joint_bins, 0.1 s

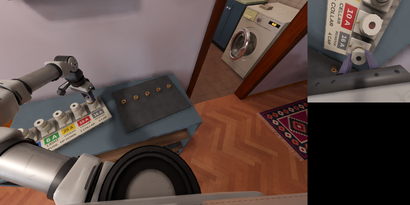R joints -79 107 108 91 73 73 -164, 688 324 892, -1 0 -100, 40 92 0, 39. Torso joints 642. Base. Camera 244 -5 1425, 60 -4 -80, -6 -100 0

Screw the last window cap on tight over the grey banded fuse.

127 125 125 128 131 131 171 69 128 128 128 128
